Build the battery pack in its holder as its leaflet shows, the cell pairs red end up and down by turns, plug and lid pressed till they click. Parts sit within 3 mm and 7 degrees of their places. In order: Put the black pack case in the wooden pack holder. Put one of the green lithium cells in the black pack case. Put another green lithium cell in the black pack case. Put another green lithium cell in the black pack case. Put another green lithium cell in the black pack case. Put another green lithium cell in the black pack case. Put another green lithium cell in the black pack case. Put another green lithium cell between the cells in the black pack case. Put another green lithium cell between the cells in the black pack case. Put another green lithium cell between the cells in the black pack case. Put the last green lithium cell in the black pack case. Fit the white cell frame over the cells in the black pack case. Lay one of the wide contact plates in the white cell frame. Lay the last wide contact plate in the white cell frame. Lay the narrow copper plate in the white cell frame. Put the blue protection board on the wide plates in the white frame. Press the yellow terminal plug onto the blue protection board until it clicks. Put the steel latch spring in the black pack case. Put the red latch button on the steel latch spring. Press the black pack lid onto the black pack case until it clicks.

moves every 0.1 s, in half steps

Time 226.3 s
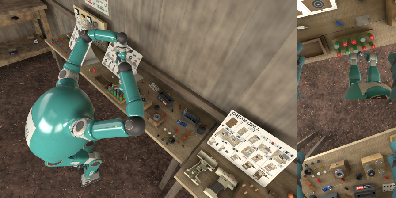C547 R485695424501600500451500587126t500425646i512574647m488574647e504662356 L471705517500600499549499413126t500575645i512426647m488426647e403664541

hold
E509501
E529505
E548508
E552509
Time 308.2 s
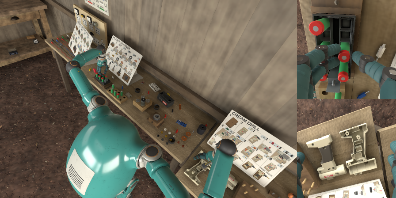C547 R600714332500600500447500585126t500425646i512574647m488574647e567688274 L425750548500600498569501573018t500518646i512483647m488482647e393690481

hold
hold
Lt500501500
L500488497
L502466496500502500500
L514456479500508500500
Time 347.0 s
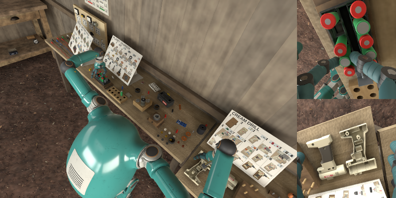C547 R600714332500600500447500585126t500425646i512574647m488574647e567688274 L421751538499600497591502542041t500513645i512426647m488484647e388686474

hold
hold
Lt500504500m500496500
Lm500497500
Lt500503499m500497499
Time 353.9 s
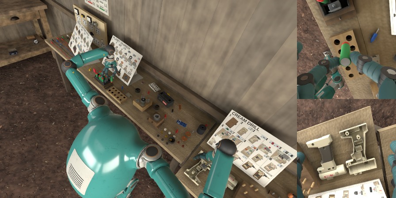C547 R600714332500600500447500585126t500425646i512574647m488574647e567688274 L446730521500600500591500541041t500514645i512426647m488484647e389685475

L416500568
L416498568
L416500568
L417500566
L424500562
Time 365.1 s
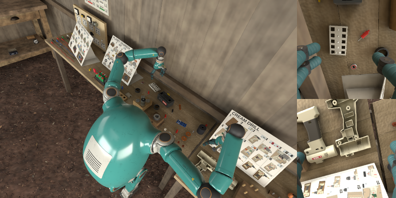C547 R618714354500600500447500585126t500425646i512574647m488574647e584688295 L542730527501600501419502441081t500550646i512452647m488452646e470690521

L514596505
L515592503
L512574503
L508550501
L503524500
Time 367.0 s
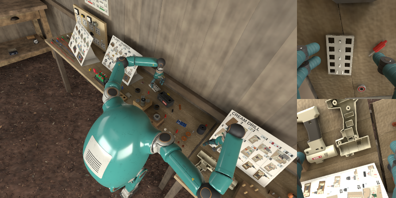C547 R618714354500600500447500585126t500425646i512574647m488574647e584688295 L545753529501600501418502443082t500550646i512451647m488451647e470700523

L494544525
L494544522
L497538515
L498530507
L501526502
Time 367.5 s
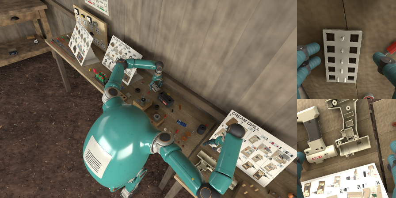C547 R618714354500600500447500585126t500425646i512574647m488574647e584688295 L544764534501600501418502443082t500550646i512451647m488451647e469705523

L501526502
L500516500
hold
hold
Lt500494500i500504500m500505500
hold
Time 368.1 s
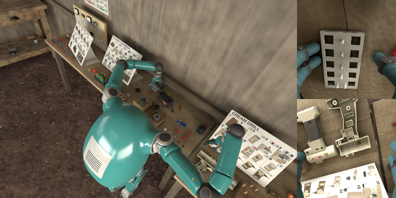C547 R618714354500600500447500585126t500425646i512574647m488574647e584688295 L544767534501600501418501443079t500549645i512452647m488453647e470706523

Lm500505500
Li500505500m500505500
Lm500505500
Li500505500m500505500
Lt500496500i500505500m500505500
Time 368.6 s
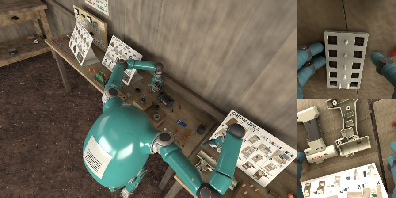C547 R618714354500600500447500585126t500425646i512574647m488574647e584688295 L544767534501600501418501443071t500547645i512457647m488460647e470706523

Lt500495500i500505500m500505500
Lt500495500i500505500m500505500
Lt500495500i500505500m500505500
Lt500495500i500505500m500505500
Lt500495500i500505500m500505500
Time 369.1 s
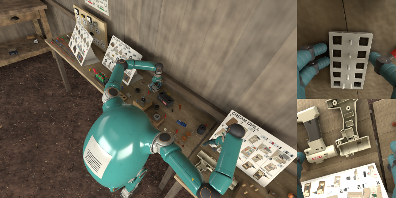C547 R618714354500600500447500585126t500425646i512574647m488574647e584688295 L544767534501600501418502443061t500543645i512463647m488467647e470706523

Lt500495500i500505500m500505500
Lt500499500i500505500m500499500
Li500505500
Li500505500
L500504500t500498500i500501500m500502500
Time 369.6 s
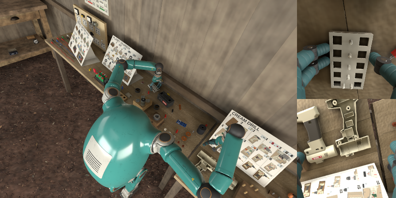C547 R618714354500600500447500585126t500425646i512574647m488574647e584688295 L544767534501600501418502443059t500543645i512467647m488467647e470706523

Lt500494500i500503499m500505499
Lt500493500i500504499m500505499
hold
L500490500499498498500
L498466501499494498500
L491434502502478499500
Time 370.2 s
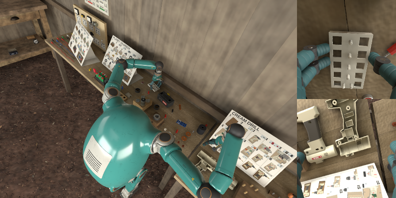C547 R618714354500600500447500585126t500425646i512574647m488574647e584688295 L543762534501600501420501439057t500542646i512468646m488468646e469705523

L481410502500456500500
L474398500500440500500
L470398500500434500500
L456416496498434501500e464458493
L430444488497432500500e438464492
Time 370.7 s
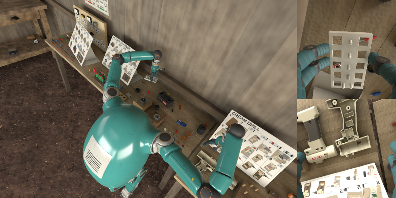C547 R618714354500600500447500585126t500425646i512574647m488574647e584688295 L534737533501600501467501406057t500542646i512468646m488468646e463694522

L410470481497430500500
L399490477498432501500
L398498475498434501500
L396502474498436501500
L395502475496436501500
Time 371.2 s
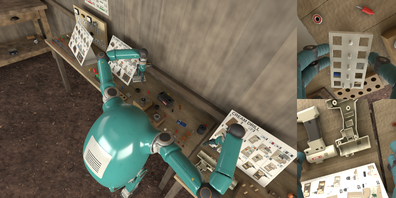C547 R618714354500600500447500585126t500425646i512574647m488574647e584688295 L506735526501600501529501404057t500542646i512468646m488468646e436690517

L395502475496436501500
L396502474498434501500
L396502474498434501500
L398500475498436501500
L396500477498436501500
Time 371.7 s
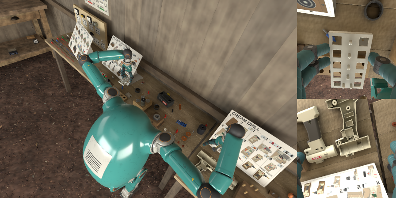C547 R618714354500600500447500585126t500425646i512574647m488574647e584688295 L477735519501600501579500439057t500542646i512468646m488468646e409688500

L395502482497434502500e422502416
L396500497497432502500e435506419
L401500519498432501500e451502427
L406502542498434501500e469498443
L410502557498436501500e481496462
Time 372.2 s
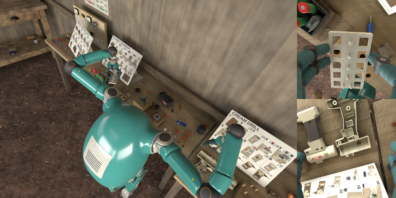C547 R618714354500600500447500585126t500425646i512574647m488574647e584688295 L450735524501600499600499499057t500542646i512468646m488468646e393688479

L412500563500436503500e490494477
L414500562500436503500e496492485
L414502562500436503500e501492494
L420508557500436503500e502494499
L431524548501438502500e503494500
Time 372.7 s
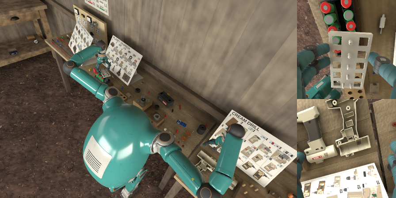C547 R618714354500600500447500585126t500425646i512574647m488574647e584688295 L426736540500600498582501557057t500542646i512468646m488468646e391686475

L452540532501450502500e501500502
L475546514501468502500
L494536502501486502500
L499516498
hold
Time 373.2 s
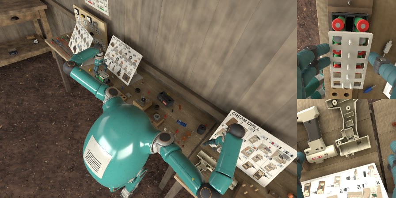C547 R618714354500600500447500585126t500425646i512574647m488574647e584688295 L421745543500600499569501573057t500542646i512468646m488468646e392686475

L500500500
hold
L498500501
L495500504
L493502508
L492502509
L491502507
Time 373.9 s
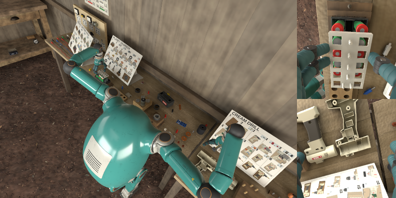C547 R618714354500600500447500585126t500425646i512574647m488574647e584688295 L420745544500600499569501572057t500542646i512468646m488468646e392686476

L491502507
L492502506502498499500
L492502506
L494500505
L497500502
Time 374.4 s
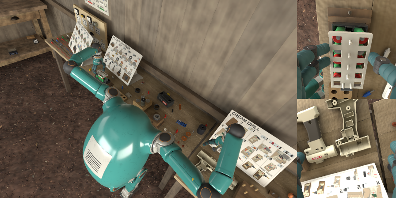C547 R618714354500600500447500585126t500425646i512574647m488574647e584688295 L417745546500600499568500573057t500542646i512468646m488468646e392686476

L498504501
L500506500
L500506500
L500508500
L500508500
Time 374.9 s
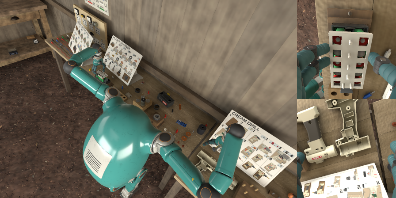C547 R618714354500600500447500585126t500425646i512574647m488574647e584688295 L417747546500600499568500573057t500542646i512468646m488468646e392686476

L500508500499500498500
hold
hold
hold
L503500500
L504500499
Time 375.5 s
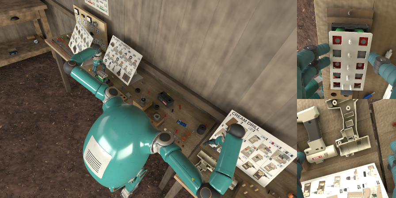C547 R618714354500600500447500585126t500425646i512574647m488574647e584688295 L417748546501600499568500573057t500542646i512468646m488468646e392686476

L503502498501500502500
L502502499502500503500
L502500499504500505500
L502500499506500505500
L502502499505500504500
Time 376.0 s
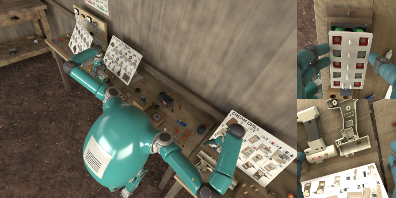C547 R618714354500600500447500585126t500425646i512574647m488574647e584688295 L418748545498600502568500573057t500542646i512468646m488468646e392686475

L500502500504500505500
hold
L498500501
hold
L498500501
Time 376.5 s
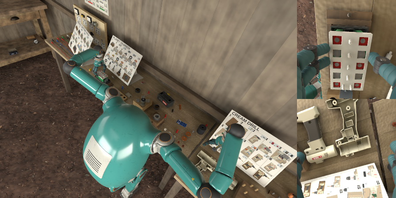C547 R618714354500600500447500585126t500425646i512574647m488574647e584688295 L418748546495600504568501573057t500542646i512468646m488468646e392685475

hold
hold
R493502521500498500500t500504500i500496500m500496500 Lt500495499i500503500m500503500
R486504544500496500500t500512500i500488500m500488500 Lt500498500i500501500m500501500
R482506559500496500500t500512500 L500502500t500501500i500499500m500499500
